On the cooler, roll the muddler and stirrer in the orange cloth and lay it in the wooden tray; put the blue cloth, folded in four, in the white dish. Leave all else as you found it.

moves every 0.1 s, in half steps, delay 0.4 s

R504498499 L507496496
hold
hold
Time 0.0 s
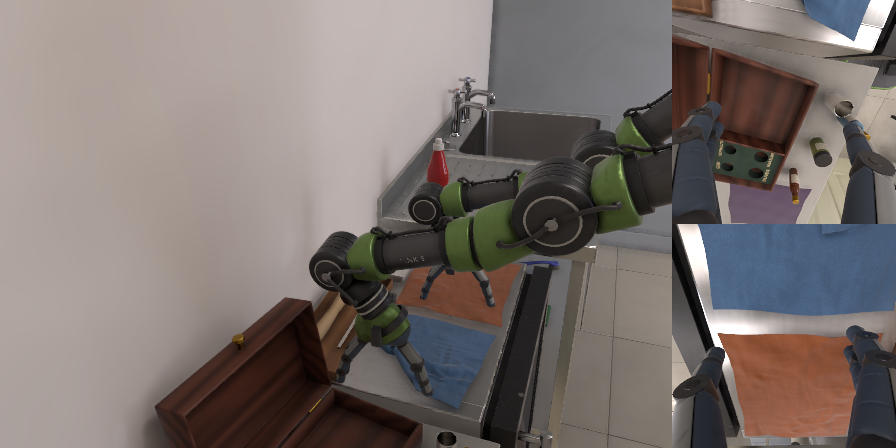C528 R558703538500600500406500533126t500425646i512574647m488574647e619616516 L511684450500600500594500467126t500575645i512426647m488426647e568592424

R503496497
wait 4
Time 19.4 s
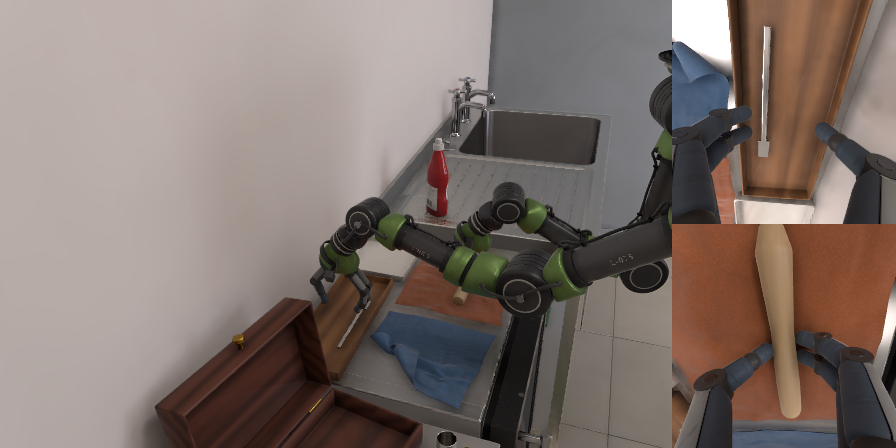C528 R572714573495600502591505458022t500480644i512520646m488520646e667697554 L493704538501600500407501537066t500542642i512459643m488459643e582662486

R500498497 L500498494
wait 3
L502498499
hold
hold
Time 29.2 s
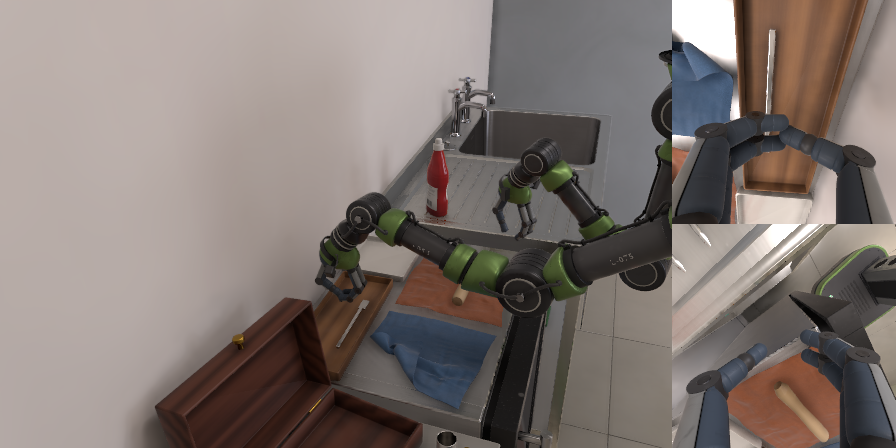C528 R607700608503600499560497420035t500473645i512526647m488526647e671698556 L493701537500600500407500536000t500504629i512496630m488496630e582662486

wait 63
L503500497t500501500i500499500m500499500
L503504497t500511505i500490505m500490505
L502508499t500525510i500478508m500478508
L502510499t500534510i500472509m500471510
L503512500t500527507i500472507m500472507
L503514500500502500500m500482503
L504514499i500490501
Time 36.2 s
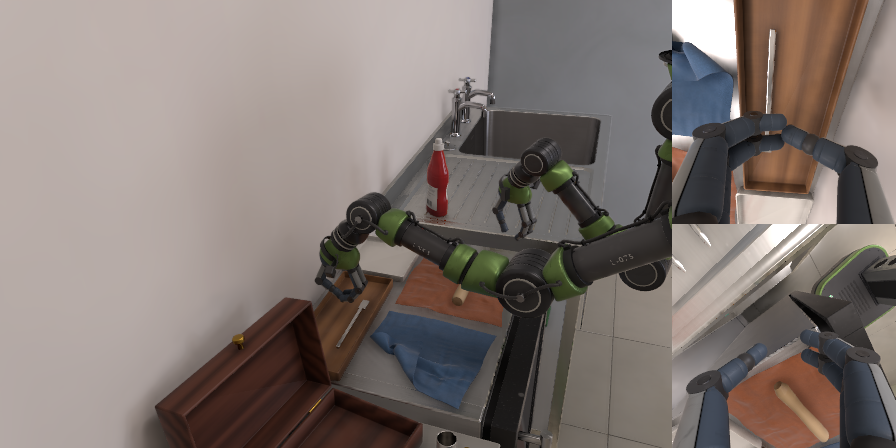C528 R607700608503600499560497420035t500473645i512526647m488526647e671698556 L493701537500600500407500536001t500509631i512491633m488491633e582662486

L504514499
L504514499
L503514500
L502514499
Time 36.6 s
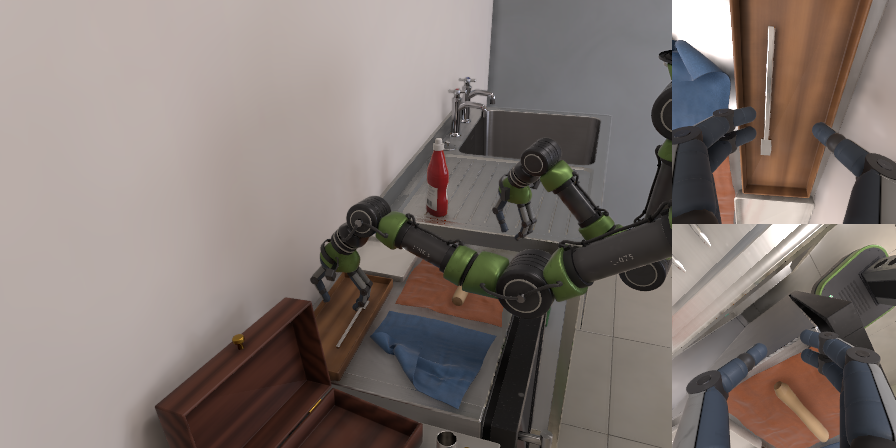C528 R607700608503600499560497420035t500473645i512526647m488526647e671698556 L493703538500600500407500536060t500540640i512462641m488462641e582662486

L502514499
L502514499
L503514500
L503516500
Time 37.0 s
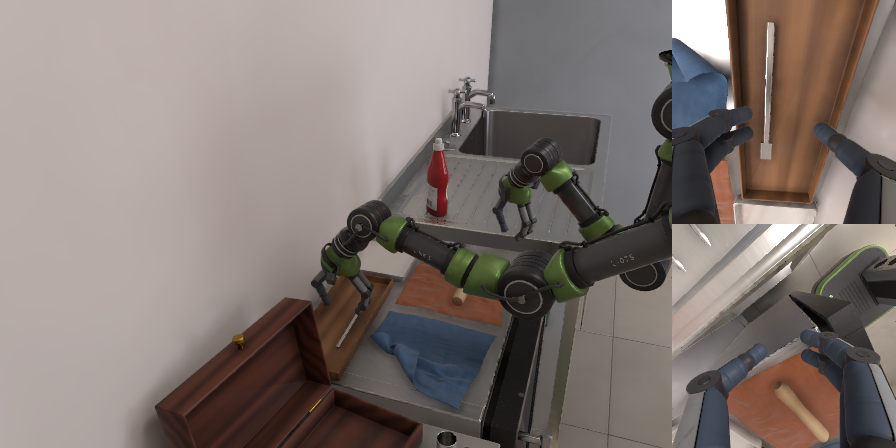C528 R607700608503600499560497420035t500473645i512526647m488526647e671698556 L494706538500600500407501537063t500540641i512460641m488460641e582663486

L504516499501502502500
L503518497
L503518497
L500518497
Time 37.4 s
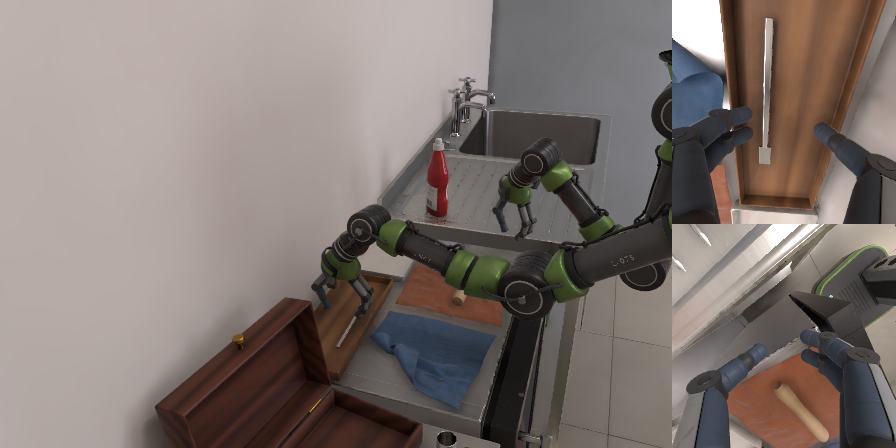C528 R607700608503600499560497420035t500473645i512526647m488526647e671698556 L494708538501600500407501537063t500540641i512460641m488460641e583663486

L500518497
L502518499
L502514499
L502508499
